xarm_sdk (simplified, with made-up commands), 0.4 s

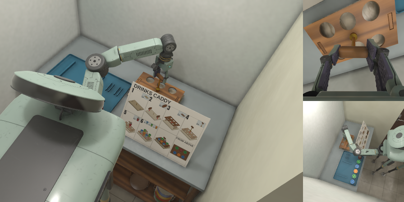R 765 -187 177, 0 0 -100, 52 85 0, 55. Base. Camera -225 -311 1219, 61 9 -79, 30 -94 13
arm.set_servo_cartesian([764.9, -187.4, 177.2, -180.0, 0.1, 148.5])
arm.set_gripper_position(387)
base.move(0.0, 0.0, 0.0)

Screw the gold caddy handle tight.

arm.set_servo_cartesian([764.8, -187.3, 177.4, -180.0, 0.1, 142.8])
arm.set_gripper_position(322)
base.move(-0.1, 0.3, 0.0)
